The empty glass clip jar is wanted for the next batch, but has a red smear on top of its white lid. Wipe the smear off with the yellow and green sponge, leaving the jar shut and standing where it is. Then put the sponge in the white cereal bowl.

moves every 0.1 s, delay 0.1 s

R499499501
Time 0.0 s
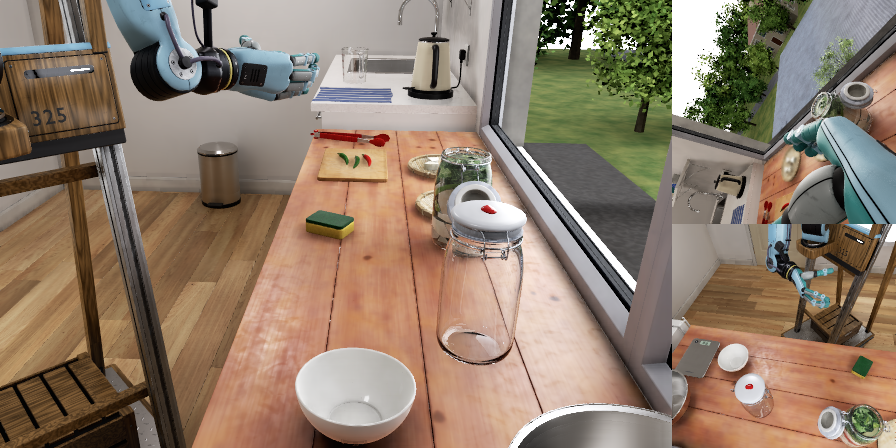C523 R477526498511491599596527492096t515488623i521606624m504606625r487607622l472604602e406441462

hold
Ri501500500r500489501l500498501
Ri502500500m501500500r500458494l502476507
R499499500i502500500m502500500r502437467l506446496
Rm502500500r503449447l507439468
Rr502477457l505461455
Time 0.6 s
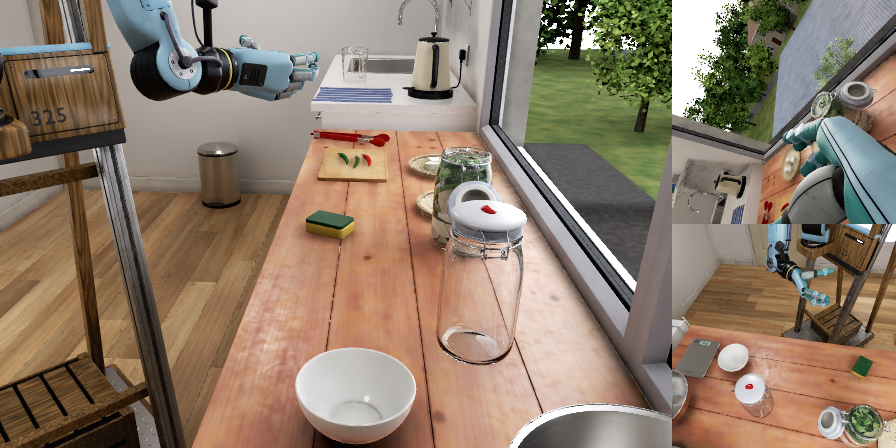C523 R477526499511491599596528492096t515488623i523605624m505606625r488562613l474577609e406441462

Rl501489465
Rr500500496l500500486
Rr500500498l501500497
R504505506496501497500r500500498l501500498
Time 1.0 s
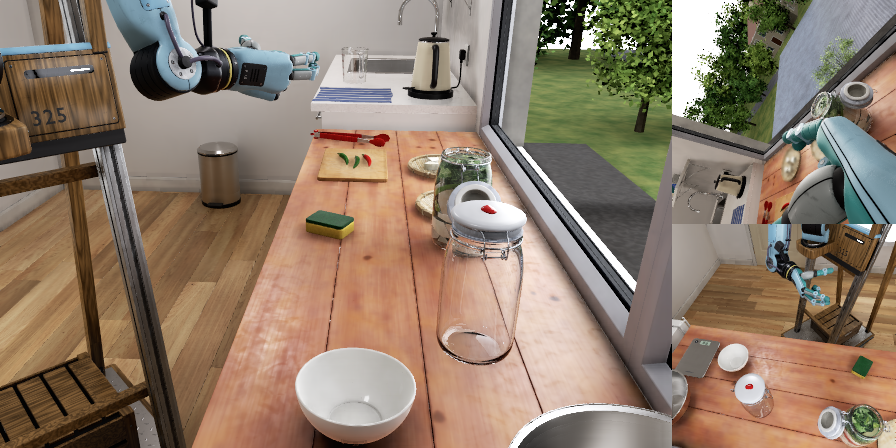C523 R477526498510491599596528492096t515488623i523606624m506606625r490539571l478538563e405441462

R511513515490501492500r500500498
R517521523485502487500r500500498
R519526527481502485500r500500498l500500498
R519528528480502484500
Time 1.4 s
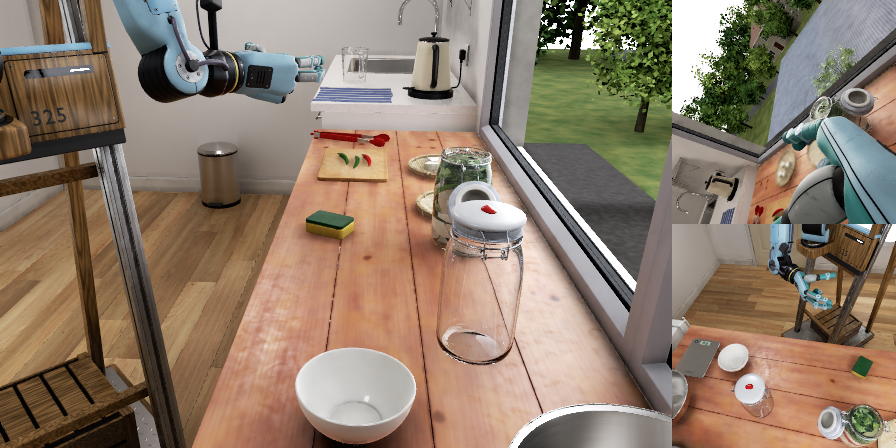C523 R480530502511498599597520490096t515488623i523606624m506606625r490539568l479538562e408442464

R518528529479502485500
R517529529479502485500r500501499l500501499
R516529529478502486500
R514530529478501486500e519513527
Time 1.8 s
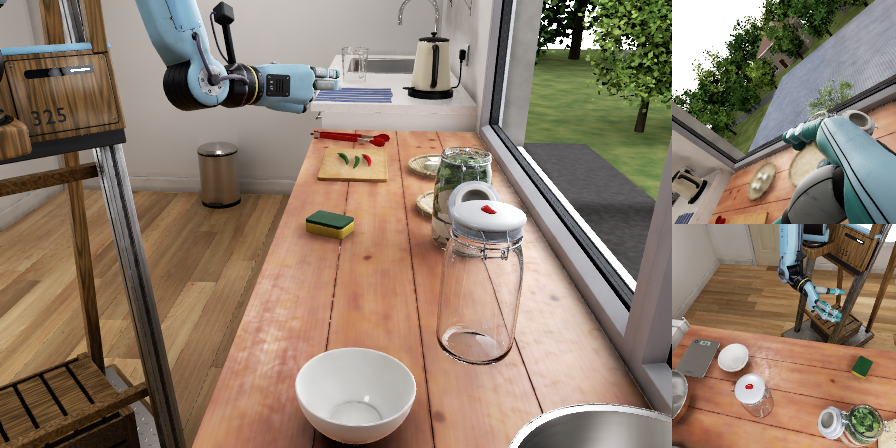C523 R486540511514518597599500485096t515488623i523606624m506606625r490539567l479539560e415446469

R513530528478501486500
R512531528478500487500
R510531527477500487500
R509531527477500488500
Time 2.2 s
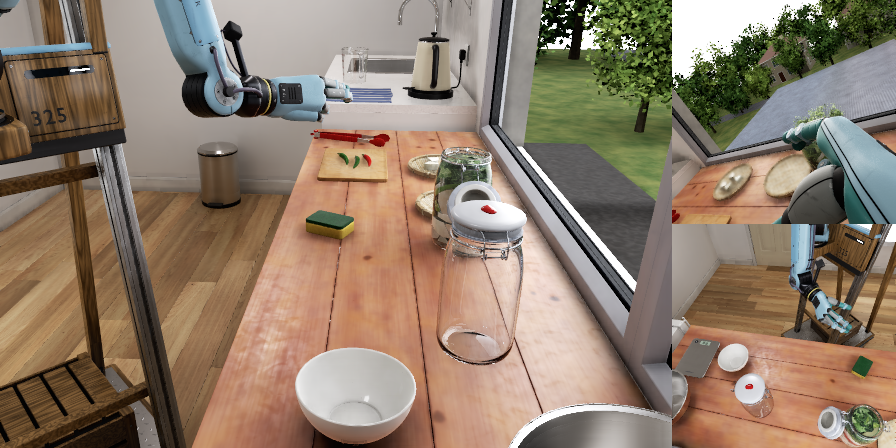C523 R491551519520538590597481487096t515488623i523606624m506606625r490540566l479539559e421451477

R507531526477499488500
R506530526477499489500
R505530525477498489500e510513537
R504529525476498489500
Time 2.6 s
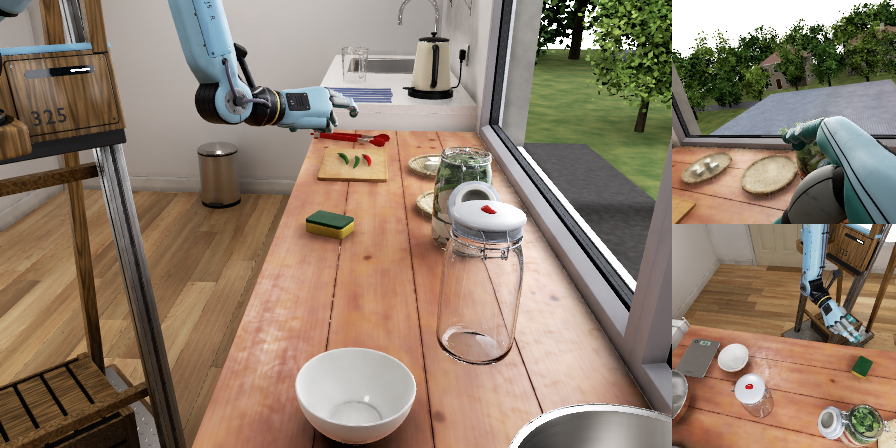C523 R494562527525557579594466494096t515488623i523606624m506606625r490540566l479539559e425455486

R503529524476497489500t500501500m500499500
R501529523476497489500
R500529522476497490500i500499500
R499528522476496490500m500499500
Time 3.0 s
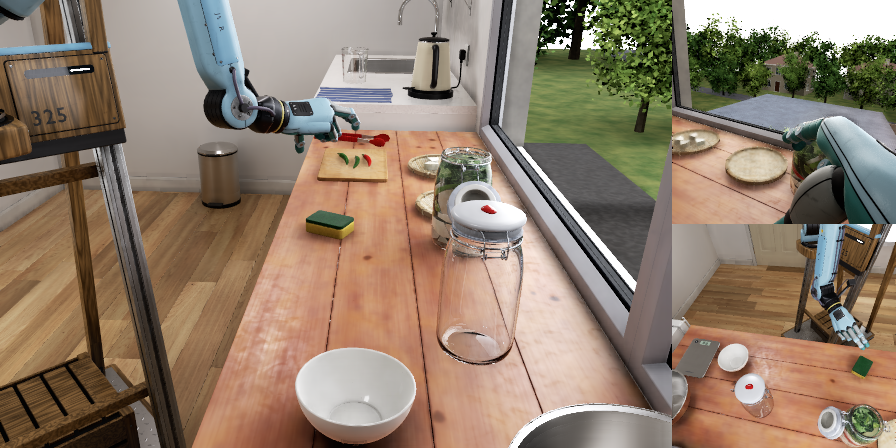C523 R496572534531572563589455508096t515488623i523606624m506606625r490540566l479539559e428459498

R498527521476496490500t501502501i501498501m500498500
R497526520476496490500t500501501i501500501m500499500
R496526520477495491500t500502501i500498501m500498500e496515544
R496524519477495491500t499500500i500499500m500499500e493515544
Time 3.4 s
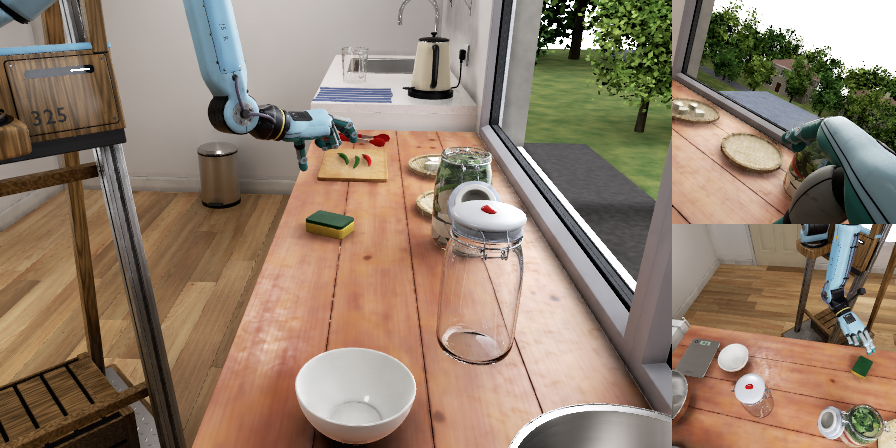C523 R496582540537582544583450524096t516490624i524604625m506604625r490540566l479539559e428464511

R495524519476495491500t500501500i500499500
R494523518476495491500
R493523517476494491500i500504499
R492521517476494491500t500502501i500505499m500499500
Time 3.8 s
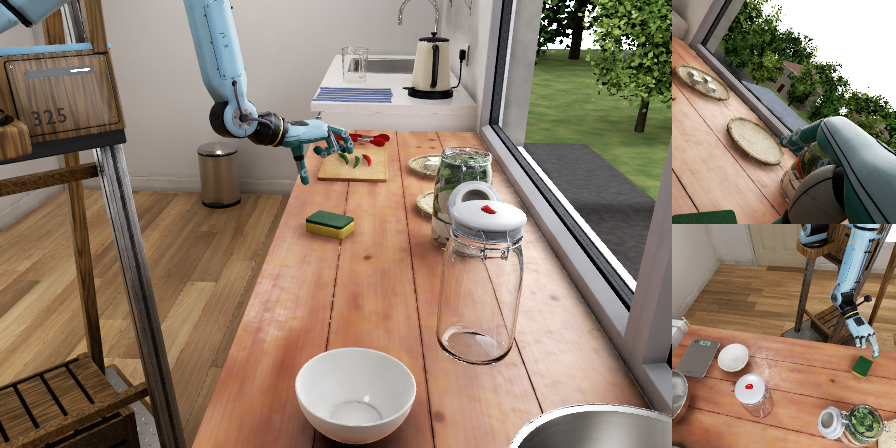C523 R495590546543587524576450542095t515491624i524599627m506603625r490540566l479539559e426469525

R492520516476493491500t500501501e490514533
R491519516476493492500t500502501e491513528
R491519515476493492500t499500500i500499500e494511520
R489518516477493492500t500501500m500499500e496510516
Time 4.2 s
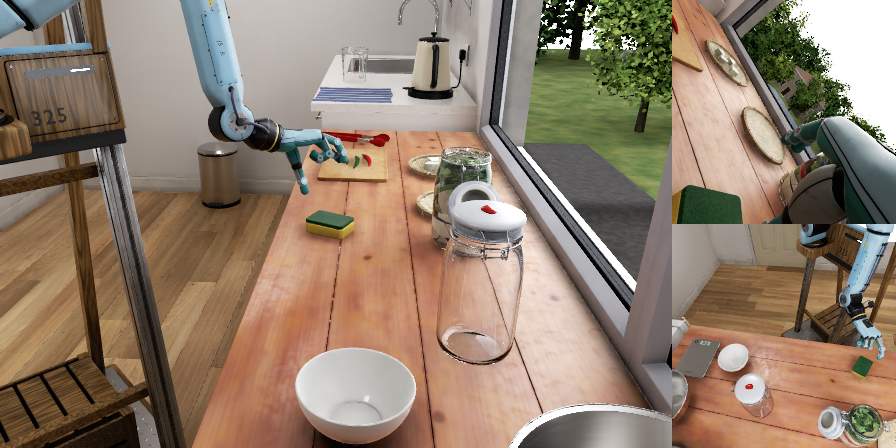C523 R493597550551586504568457560095t515492624i524603625m506603625r490540566l479539559e422473536

R489517515477493492500t500505501i500497501m500497500r500500499e498509511
R488516514477493492500t501500500i500498500m500498500r500501500e496510514
R488515514476492492500t500502500i500498500r500500499e495510515
R487513515476492492500t500505501i500496500m500497500r500500498l500500499e495510515
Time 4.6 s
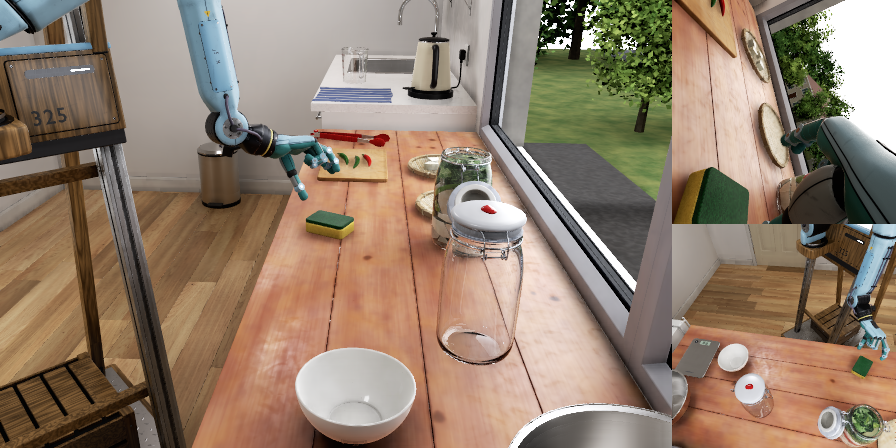C523 R490603554559580487559469574090t515495625i523600626m506600625r490540566l479539559e421477540

R487512514477492493500t500499500i500501500m500499500r500499500l500500501e495510514
R489510512481494494500t500498499i500501500r500500501l500500501e494509514
Re495506510
hold
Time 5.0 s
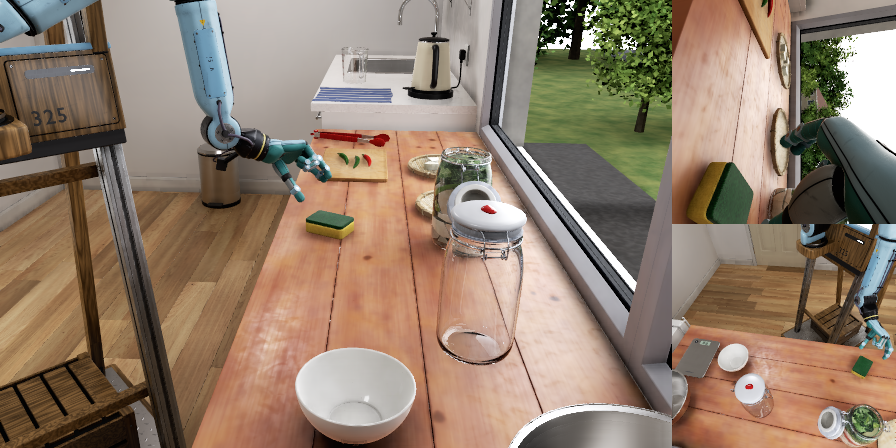C523 R487607558566570474550484585089t515495625i524600626m506599625r490540566l478539560e420480545

R498500501
hold
hold
hold
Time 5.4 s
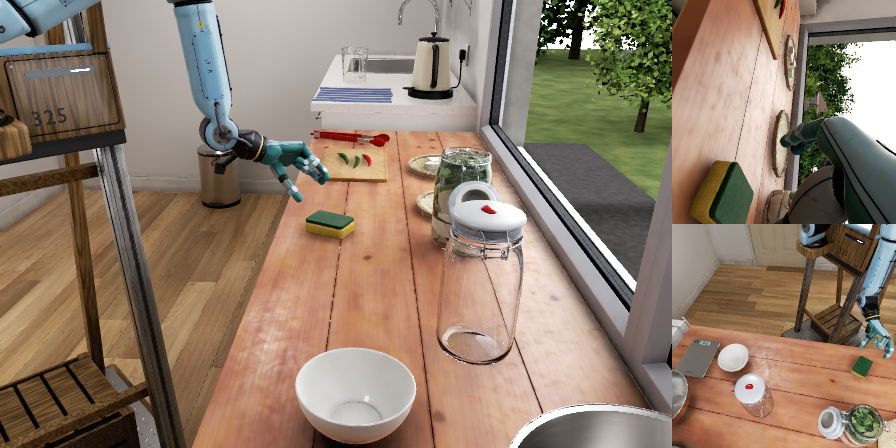C523 R486607559568567471549488586090t515495624i523600626m506599625r490540566l478539560e419481547

hold
R499498499
R498498499
hold
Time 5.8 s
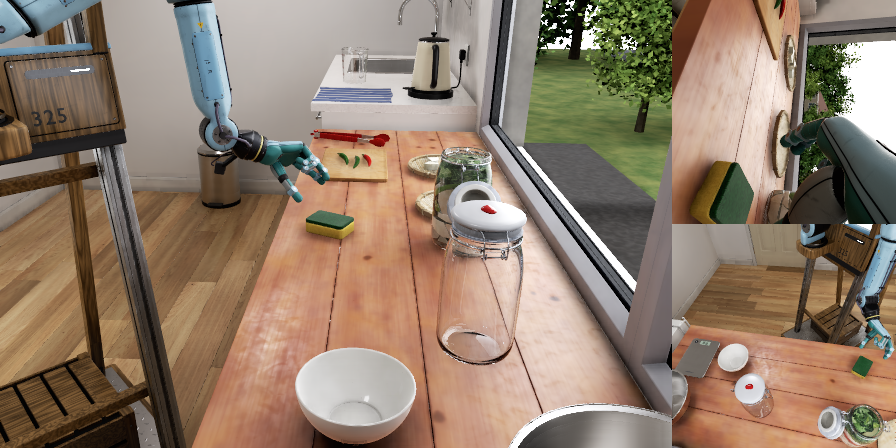C523 R486607559568567471549488586090t515495624i523600626m506599625r490540566l478539560e419481547

hold
hold
R507513493t500502500i500499500m500498500
R515526486500499500500t500505501
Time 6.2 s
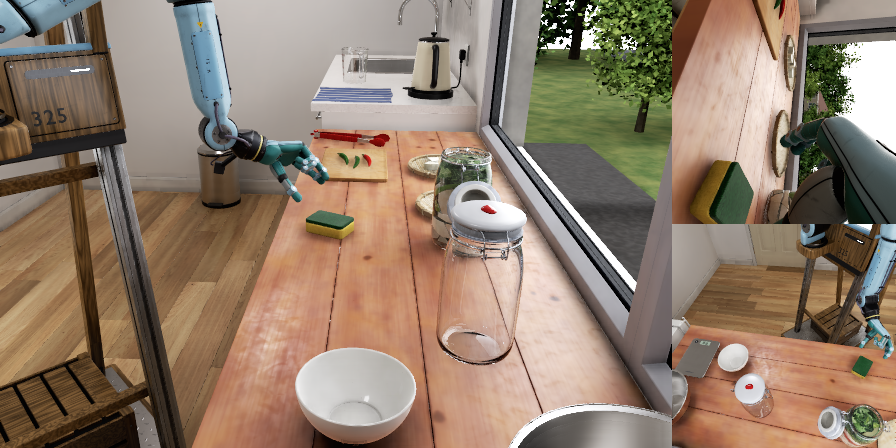C523 R486607559568567471549488586090t515495624i523600626m506599625r490540566l478539560e419480547

R521537482t500513502i500495501m500494500r500500498l501500498
R523538482t500503500i500499500m500498500r500501500l501500500
R520535485t500500499i500497499m500497500r500500501
R517529487r500500501
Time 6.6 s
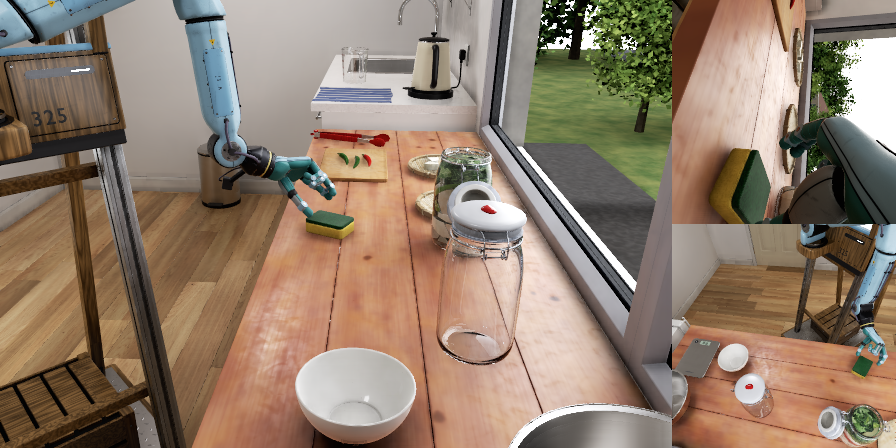C523 R492617554568567472548488587077t515503626i523596626m506595625r490540565l479539559e425490545

R511519492i500497499
hold
R502502499500500500500i500499500
Rt500503500i500497500m500498500
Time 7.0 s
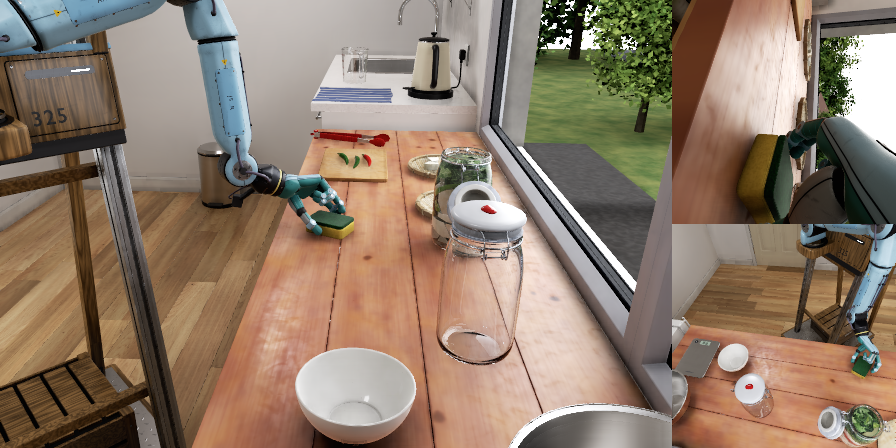C523 R496624551568568472548488587078t515500624i523593625m506594625r490540566l479539560e430498544

R499499500t500506500i500493500m500495500
Rt500509500i500490500m500492500
Rt500511500i500493500m500490500
Rt500505500i500494500m500489500
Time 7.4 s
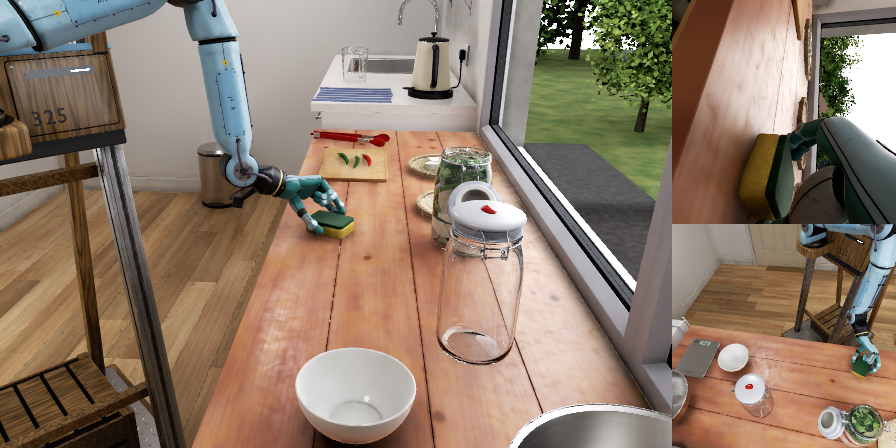C523 R497625551568568472548488587067t515505624i523586625m506589625r490540566l479539560e430498544

Rt500505500i500494500m500495500
Rt500505500m500495500
hold
hold
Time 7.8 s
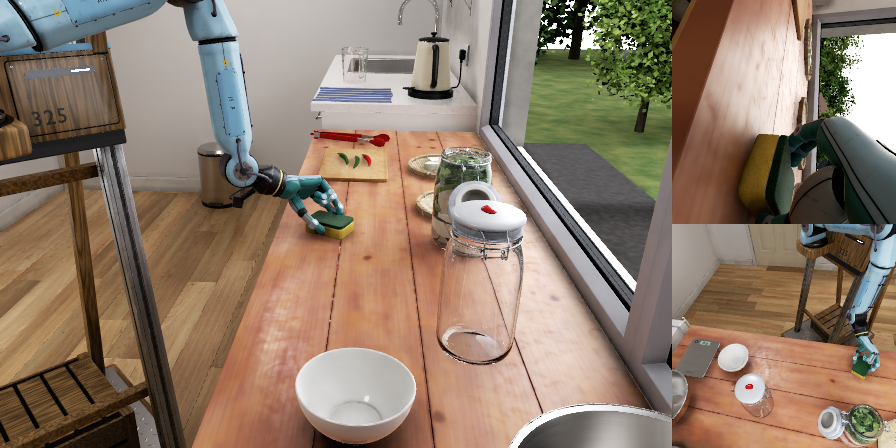C523 R497624551568568472548488587057t515510624i523581625m506581625r490540566l479539560e430498544

Rt500502500i500499500m500499499
Rt500514499i500493500m500494499r500500498l500500498
Rt501525496i499488499m500488497r500500497
Rt502529494i499485498m500486496r500500497l500500497
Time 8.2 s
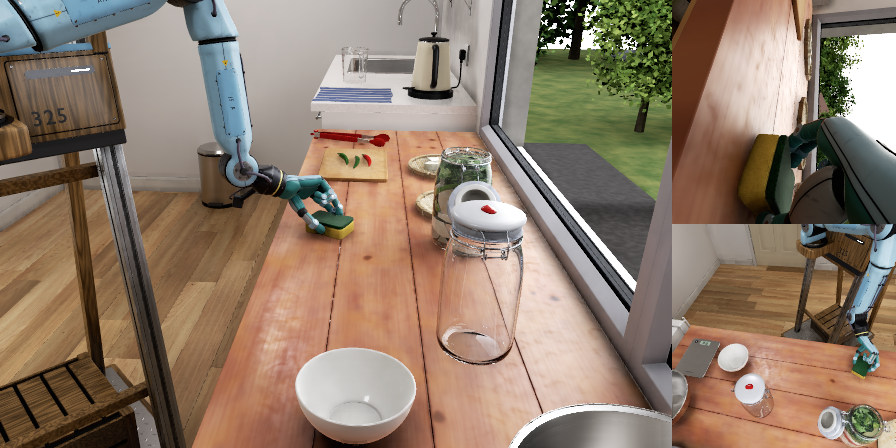C523 R496624551568568472548488587053t515512624i523580625m506579625r490540566l479539560e430498544

Rt502521496m500489497r500500497
Rt501511498i500491499m500493499r500500497l501500497
Rt500504500i500494500m500496501r500500497
Rt500502500i500495500m500497501r500500497l501501498
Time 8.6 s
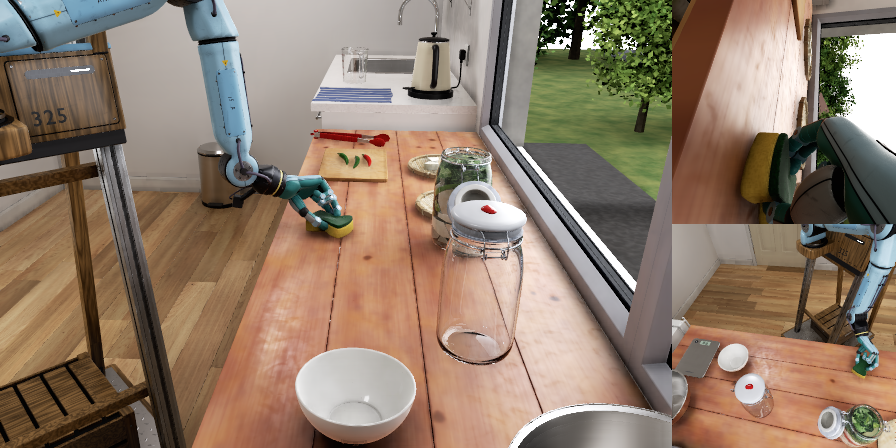C523 R497624551568568472548488587031t515526623i523573625m506570623r490540562l479539556e430498543

Rt500502500r500500497l500500498
Rt500503500i500496500m500497500r500501498l500501498
Rt500503500m500498500r499502500l500501499
Rt500503500i500496500r499501501l500500501
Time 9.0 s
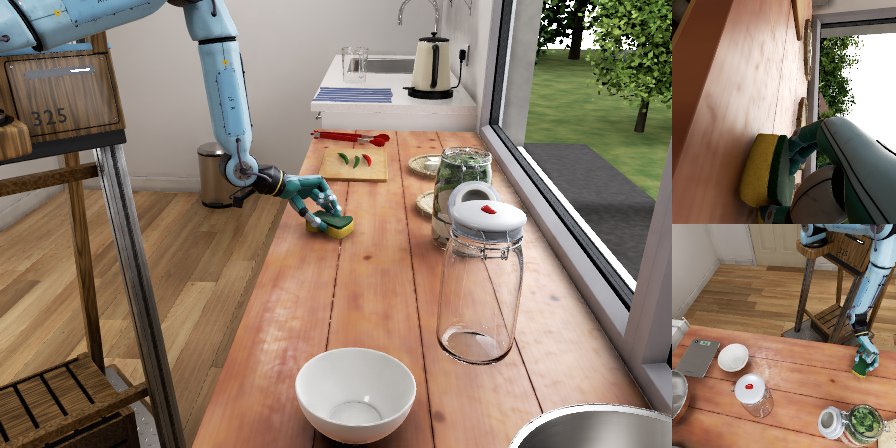C523 R496624551568568472548488587037t515520624i523574626m506571625r490540559l479540553e430498544

Ri500496499r500500503l500499502
R500494498t501503499m500498499l500499503
R502474494500501500500i500497499r500500503
R506454488500503500500t501504500l501500502
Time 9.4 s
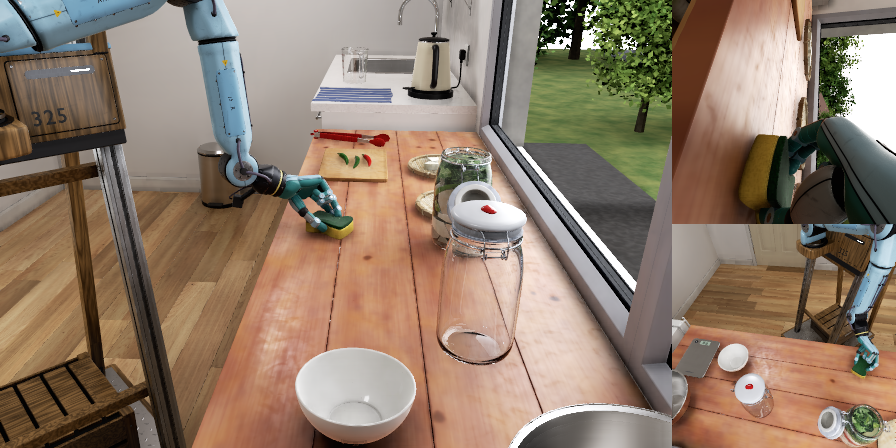C523 R496624551568568472548488587041t514517625i524574626m506572626r490541561l478540555e430497543

R511442478500505500500m500498500r500500502l501500502
R516441468500507500500r500500502
R520445460500509500500
R523448455500510500500
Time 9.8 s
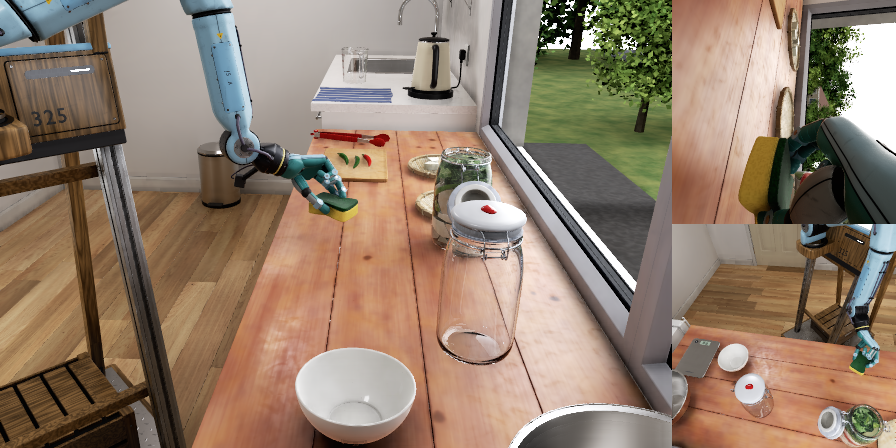C523 R499609545567568469552488585044t515515625i524574625m506572626r490541564l479540558e427484538

R524450453500510500500
R525451452500510500500l500500501
R525451452500510500500
R525450451500511500500m500498499
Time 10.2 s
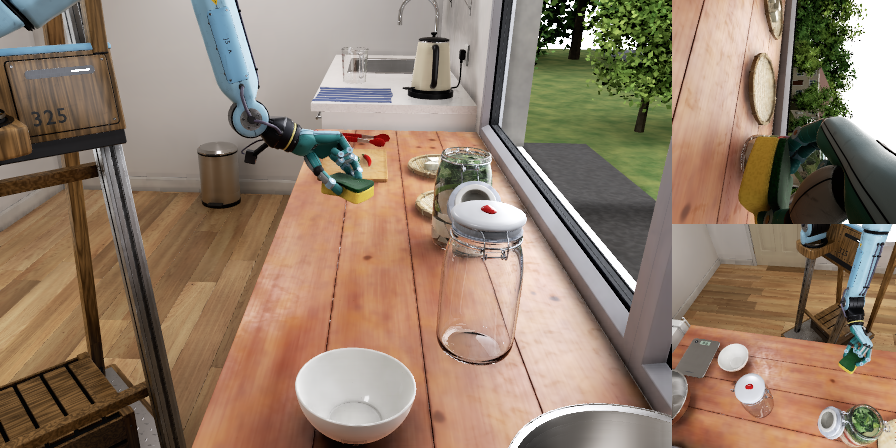C523 R507593531563568462561488578044t515515625i524574625m506572626r490541564l479540558e425471528

R524450452500511500500
R524450452499511500500
R524451452499510500500r500500501
R525452452500510500500
